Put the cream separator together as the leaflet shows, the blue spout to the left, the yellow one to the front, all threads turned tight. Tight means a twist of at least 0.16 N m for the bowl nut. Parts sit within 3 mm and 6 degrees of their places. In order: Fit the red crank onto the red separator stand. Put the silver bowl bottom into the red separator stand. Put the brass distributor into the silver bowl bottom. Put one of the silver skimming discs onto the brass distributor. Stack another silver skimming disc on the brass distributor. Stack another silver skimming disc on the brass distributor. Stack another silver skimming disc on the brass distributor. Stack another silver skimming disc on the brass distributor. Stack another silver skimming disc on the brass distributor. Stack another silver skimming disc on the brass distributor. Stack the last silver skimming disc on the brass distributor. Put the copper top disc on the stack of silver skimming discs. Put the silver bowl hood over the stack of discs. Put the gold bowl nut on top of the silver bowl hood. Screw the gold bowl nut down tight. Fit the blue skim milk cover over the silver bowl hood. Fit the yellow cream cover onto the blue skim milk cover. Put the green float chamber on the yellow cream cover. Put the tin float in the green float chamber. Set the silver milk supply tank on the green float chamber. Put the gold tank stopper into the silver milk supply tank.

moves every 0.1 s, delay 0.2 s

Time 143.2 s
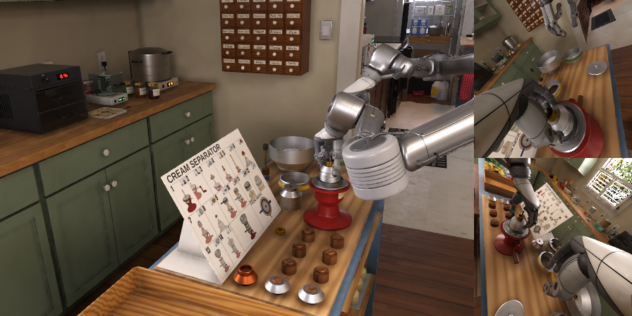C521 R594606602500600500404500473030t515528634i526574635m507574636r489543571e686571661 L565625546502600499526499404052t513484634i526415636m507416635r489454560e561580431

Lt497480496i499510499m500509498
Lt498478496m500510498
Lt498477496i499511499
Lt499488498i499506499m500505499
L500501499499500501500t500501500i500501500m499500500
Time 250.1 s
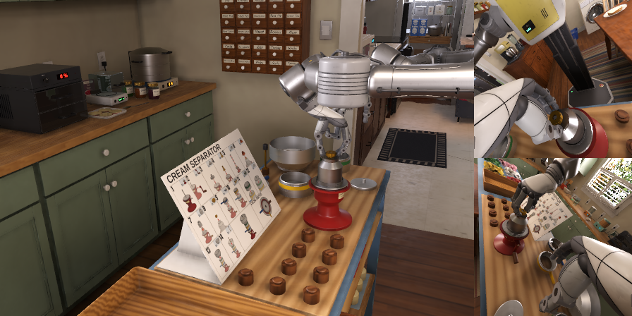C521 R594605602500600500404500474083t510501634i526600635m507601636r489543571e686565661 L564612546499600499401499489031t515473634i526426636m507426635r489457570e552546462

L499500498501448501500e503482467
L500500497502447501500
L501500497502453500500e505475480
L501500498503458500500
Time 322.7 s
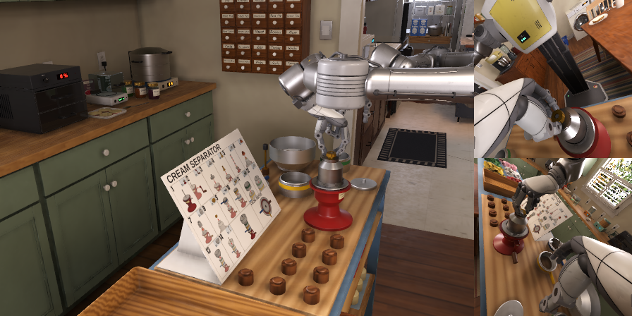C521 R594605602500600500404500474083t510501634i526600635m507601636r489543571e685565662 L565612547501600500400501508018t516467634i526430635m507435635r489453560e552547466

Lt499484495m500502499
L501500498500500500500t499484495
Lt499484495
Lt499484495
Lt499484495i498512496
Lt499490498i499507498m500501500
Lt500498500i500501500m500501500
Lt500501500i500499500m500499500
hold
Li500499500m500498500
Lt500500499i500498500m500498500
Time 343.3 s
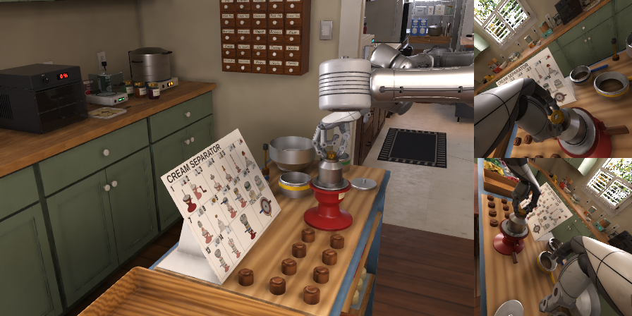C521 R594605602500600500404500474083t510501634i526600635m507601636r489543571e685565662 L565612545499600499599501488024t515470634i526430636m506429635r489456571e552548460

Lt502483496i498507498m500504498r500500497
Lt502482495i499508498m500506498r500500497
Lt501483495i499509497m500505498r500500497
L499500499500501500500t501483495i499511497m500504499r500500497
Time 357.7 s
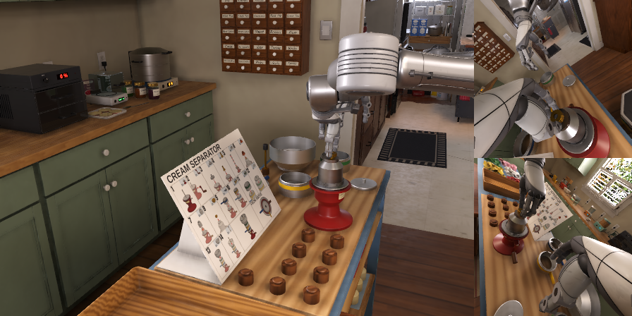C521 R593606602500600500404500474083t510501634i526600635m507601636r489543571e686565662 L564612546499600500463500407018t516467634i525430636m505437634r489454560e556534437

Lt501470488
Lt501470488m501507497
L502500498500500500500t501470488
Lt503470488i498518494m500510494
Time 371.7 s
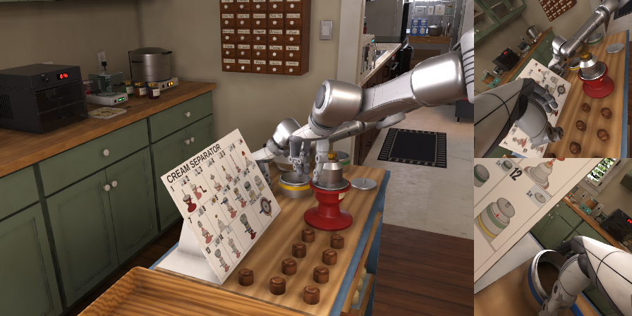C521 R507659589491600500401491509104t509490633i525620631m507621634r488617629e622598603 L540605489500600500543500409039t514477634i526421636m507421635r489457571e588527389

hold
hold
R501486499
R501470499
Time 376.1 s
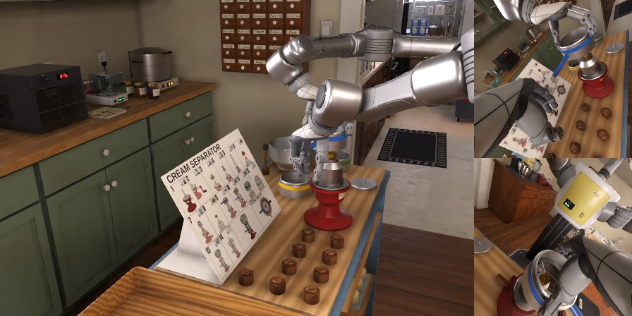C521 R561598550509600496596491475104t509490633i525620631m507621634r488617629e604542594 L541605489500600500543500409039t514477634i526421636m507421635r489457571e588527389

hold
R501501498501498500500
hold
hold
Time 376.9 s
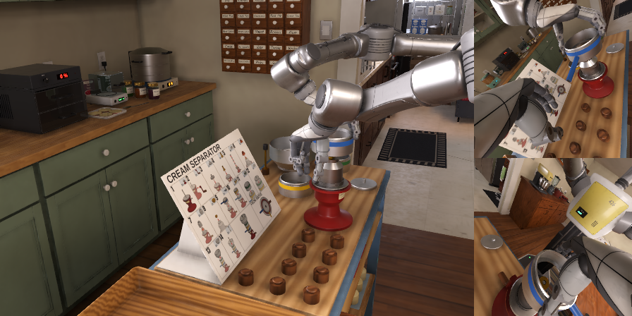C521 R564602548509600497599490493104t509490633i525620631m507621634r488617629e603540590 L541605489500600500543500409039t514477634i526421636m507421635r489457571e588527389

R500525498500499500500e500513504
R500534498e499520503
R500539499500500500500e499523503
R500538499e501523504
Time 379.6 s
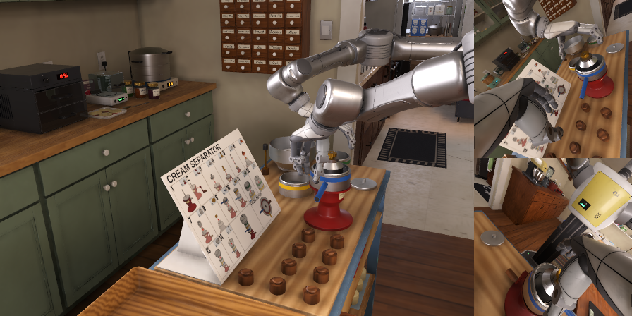C521 R560611559509600495596490473104t507478626i525628625m507627627r489628622e605544595 L541605489499600500543500409039t514477634i526421636m507421635r489457571e588527389

R487517543501528500500e512511527
R489524539501528500500
R490531534501528500500
R491538531501527500500
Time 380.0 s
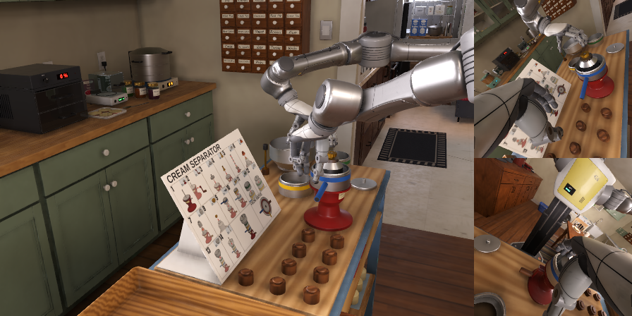C521 R554616576508599493580490441104t507476626i525626626m507627627r489627622e607546603 L540605489500600500543500410039t514477634i526421636m507421635r489457571e588527389

R491542529501527500500
R492544526501527501500e507527512
R493543524501526501500e507526509
R494539522501523501500e506526505
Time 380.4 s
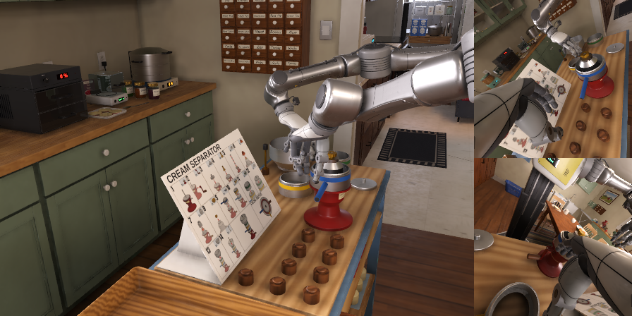C521 R549632589506599491551490414104t507476626i525626626m507627627r489627622e610556609 L541605489499600500543500409039t514477634i526421636m507421635r489457571e588527389

R496532518501519501500e504523503
R497523512501513501500
R499512505501507501500
hold
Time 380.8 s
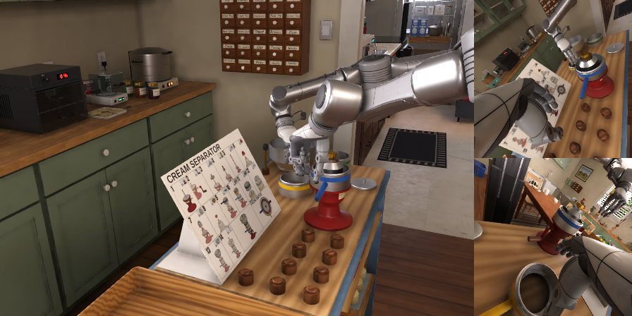C521 R546647599503600491522490403104t507476626i525626626m507627627r489627622e613566611 L541605489499600500543500409039t514477634i526421636m507421635r489457571e588527389

R502500498
hold
R502500498500500500500
Re503509502
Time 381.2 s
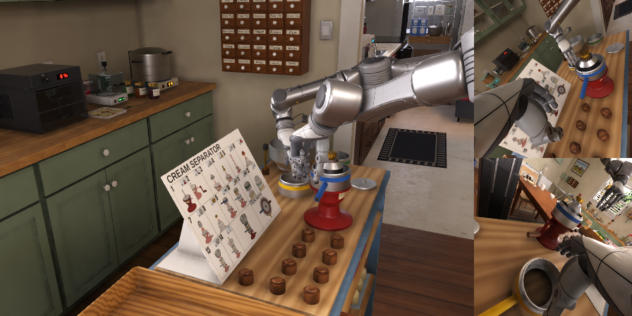C521 R546649600502600491518491402104t507476626i525626626m507627627r489627622e613567611 L541605489500600500543500409039t514477634i526421636m507421635r489457571e588527389

R502500497e507515506
Re509518507
Re508519504
Re507519501
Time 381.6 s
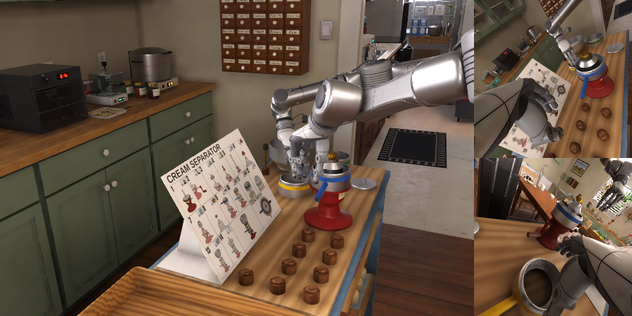C521 R545649600502600491518491402104t507476626i525626626m507627627r489627622e614570612 L540605489500600500543500409039t514477634i526421636m507421635r489457571e588527389

R501500498e505519497
Re504519495
Re503519493
Re502517491
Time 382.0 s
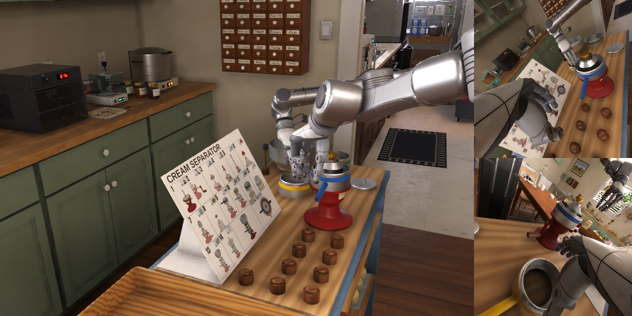C521 R545649600502600491518490402104t507476626i525626626m507627627r489627622e617578613 L541605489500600500543500409039t514477634i526421636m507421635r489457571e588527389

Re500514489
Re499512487
Re498509486
hold
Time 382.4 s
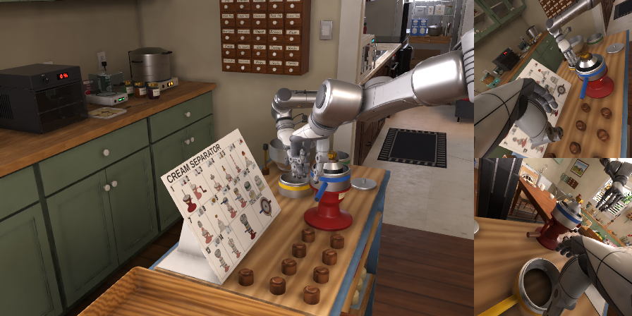C521 R545649600502600490518490402104t507476626i525626626m507627627r489627622e618585610 L541605489499600500543500409039t514477634i526421636m507421635r489457571e588527389

hold
hold
R505509499
R508519500501500501500
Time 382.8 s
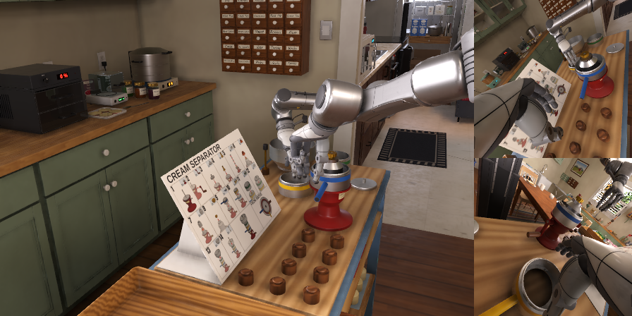C521 R546649600502600491518490402104t507476626i525626626m507627627r489627622e618588606 L541605489500600500543500409039t514477634i526421636m507421635r489457571e588527389

R508523500
R504519499
R502514498500500500500
R502509497
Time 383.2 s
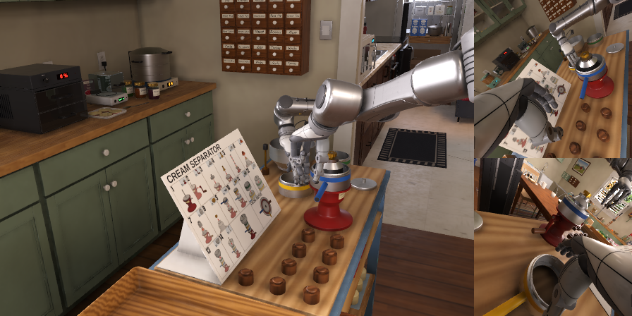C521 R547656600501600491518491402104t507476626i525626626m507627627r489627622e620591606 L541605489500600500543500409039t514477634i526421636m507421635r489457571e588527389

hold
R503501498
hold
hold
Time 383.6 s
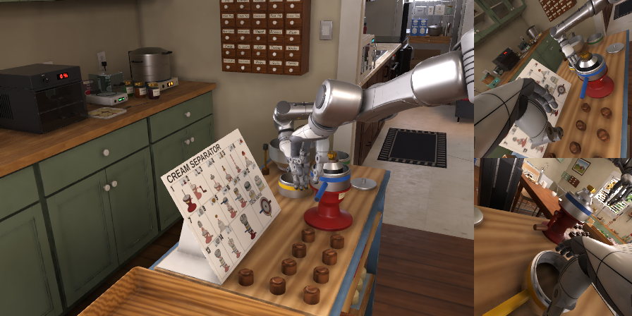C521 R547659600502600491518491402104t507476626i525626626m507627627r489627622e617590603 L540605489500600500543500410039t514477634i526421636m507421635r489457571e588527389

hold
R502499498
Rt500504503i501496503m500497504r499496503
Rt502513506r499494503
Rt501509504m500497504r499493503
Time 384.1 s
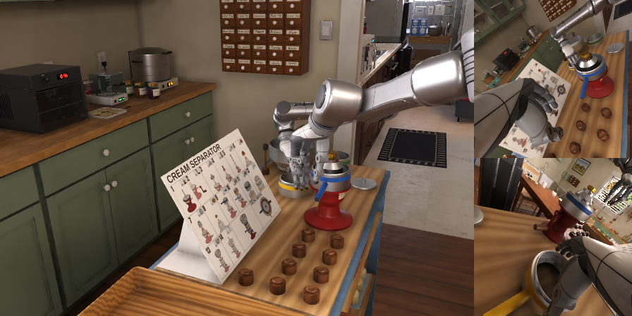C521 R547660600502600491518491402104t507476626i525626626m507627627r489627622e618590603 L541605489500600500543500409039t514477634i526421636m507421635r489457571e588527389

Rt502513504i500496502m500495503r500493503
Rt502517505i500496503m500494503r500494503
Rt503520505m500494503r500494503
Rt503519504i500496502m500493503r500494503
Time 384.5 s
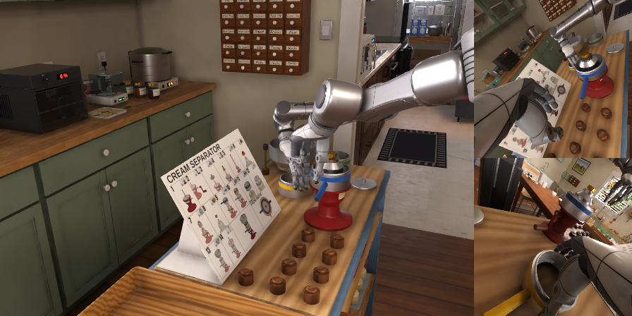C521 R547660600502600491518491402104t508487632i526621629m507622632r488619626e617590603 L541605489500600500543500409039t514477634i526421636m507421635r489457571e588527389

Ri499496502m500492502r501493503
hold
Rr501493502
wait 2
R502499498
R502498498
R502495498
R502492498
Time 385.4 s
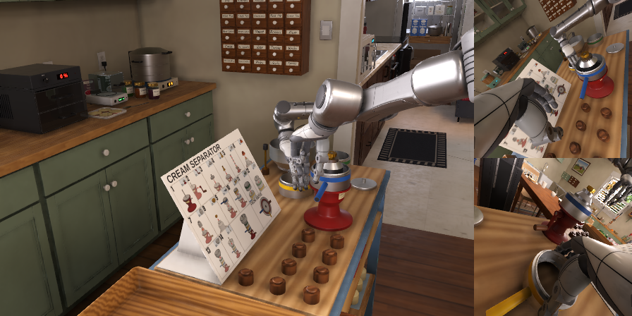C521 R547659600502600491518491402104t509491633i526621631m506621633r488618628e617590603 L541605489500600500543500410039t514477634i526421636m507421635r489457571e588527389

R502493498
hold
hold
R502499498
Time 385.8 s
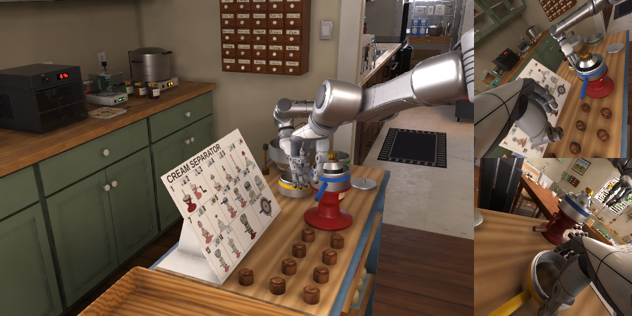C521 R547657600501600491518491402104t509492633i526621631m506621633r488617629e619591605 L541605489500600500543500409039t514477634i526421636m507421635r489457571e588527389

hold
hold
R503499498
R504498498
hold
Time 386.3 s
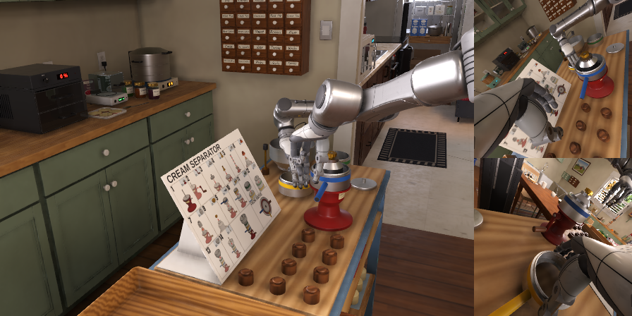C521 R547657600502600491518491402104t509492633i526621631m506621633r488617629e619591605 L541605489500600500543500409039t514477634i526421636m507421635r489457571e588527389

hold
hold
hold
R501488498500501500500
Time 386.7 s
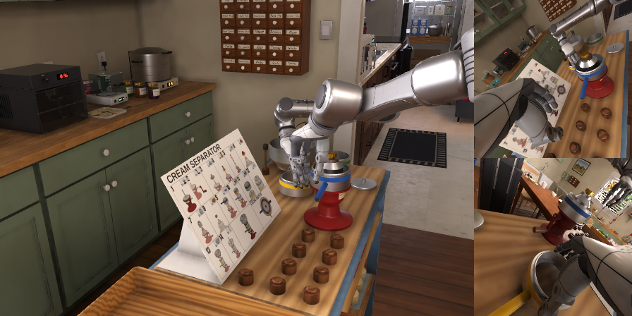C521 R548657600502600491518491402104t509492633i526621631m506621633r488617629e620592606 L541605489500600500543500409039t514477634i526421636m507421635r489457571e588527389

R502475496500503500500
R504463490500511500500
R507458482500518500500e530530516
R509454479500523500500e532527517
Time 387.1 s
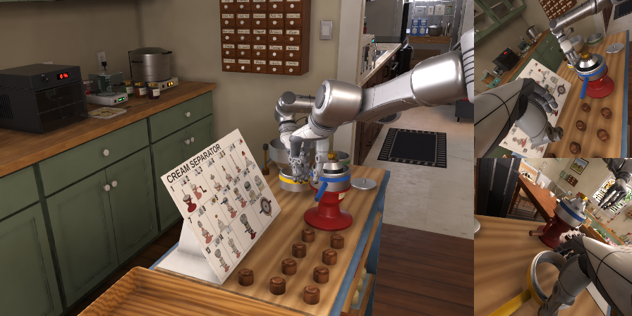C521 R548650599501600491514491401104t509492633i526621631m506621633r488617629e622594608 L540605489500600500543500409039t514477634i526421636m507421635r489457571e588527389

R509453475500526499500e530520518
R509453474499527499500e524515514
R508453474499527499500
R508453475499527499500
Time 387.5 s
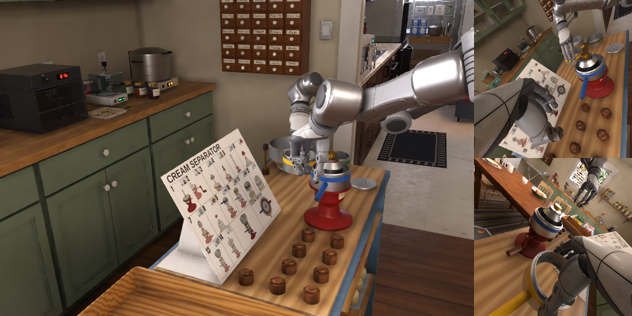C521 R551631591498600493480493402104t509492633i526621631m506621633r488617629e634605615 L541605489500600500543500409039t514477634i526421636m507421635r489457571e588527389

R508453474499526499500
R509455472499526500500
R509457470499527500500
R511464466499528499500e495507486
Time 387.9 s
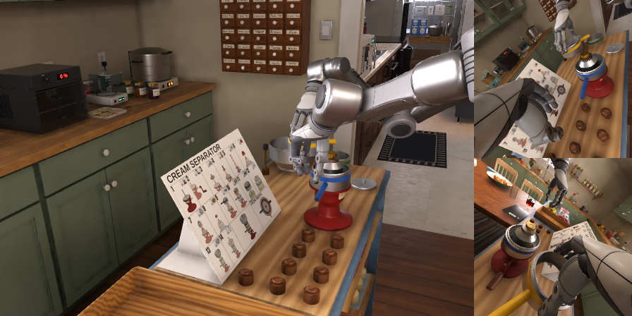C521 R554611581496600493445492417104t509492633i526621631m506621633r488617629e639609615 L541605489500600500543500409039t514477634i526421636m507421635r489457571e588527389

R512470460499528499500e493503489
R513481455500528499500e495499495
R514489451500527499500e494492501
R516497449500526499500e492487505
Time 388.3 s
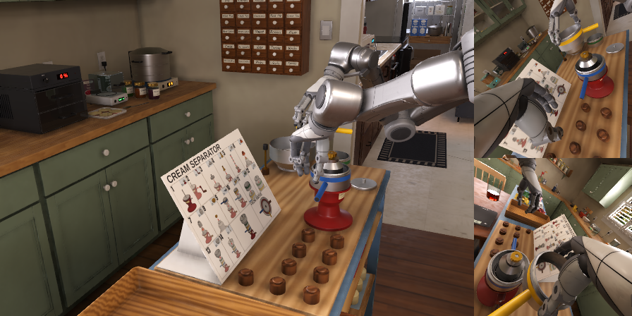C521 R559596567494600494416492446104t509492633i526621631m506621633r488617629e636611610 L541605489500600500543500409039t514477634i526421636m507421635r489457571e588527389

R515502452499524500500e489484505
R511511465499517500500e496495501
R506517479499509499500e504506498
R503513491
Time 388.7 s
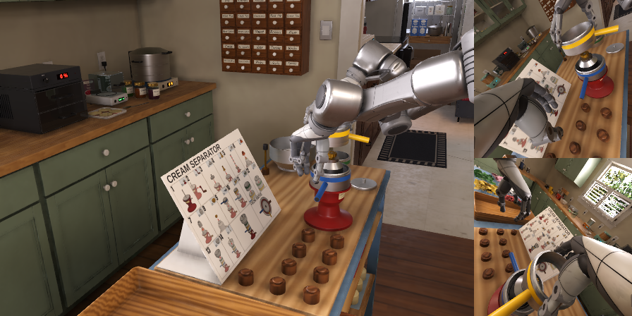C521 R566596548492600497402492480104t509492633i526621631m506621633r488617629e630605608 L541605489500600500543500409039t514477634i526421636m507421635r489457571e588527389

R501505497
hold
R500500498
hold
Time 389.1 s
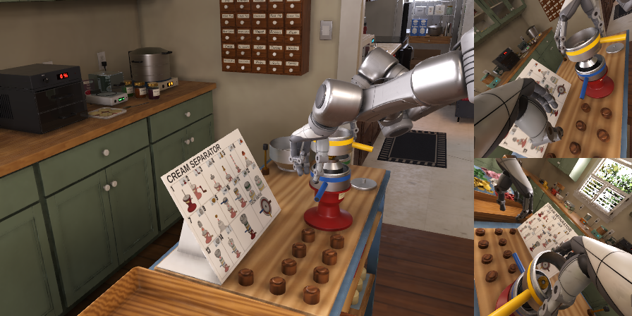C521 R567600545493600496401493485104t509492633i526621631m506621633r488617628e630607606 L541605489500600499543500409039t514477634i526421636m507421635r489457571e588527389

hold
R500501498
R499501498500501500500
hold
hold
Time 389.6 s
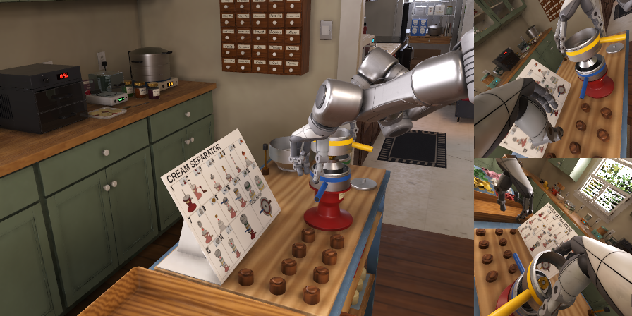C521 R567600545493600496401493485104t509492633i526621631m506621633r488617628e630607606 L541605489500600500543500409039t514477634i526421636m507421635r489457571e588527389

hold
R501503497
R501507497501499499500
R501511497
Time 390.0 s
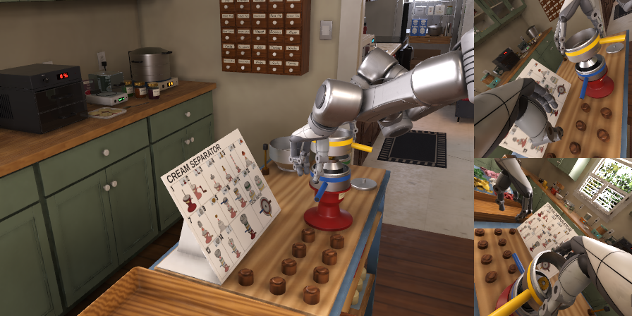C521 R566600545493600496401493486104t509492633i526621631m506621633r488617628e630607606 L541605489500600500543500409039t514477634i526421636m507421635r489457571e588527389

R501515498
R501522499
R500526499
R500523499
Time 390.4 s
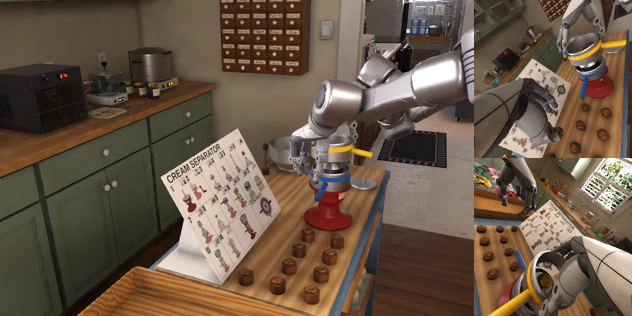C521 R567605544494600497401494485104t509492633i526621631m506621633r488617628e632609606 L540605489500600500543500409039t514477634i526421636m507421635r489457571e588527389

R500516498
R501510498
R501507498
R501506499
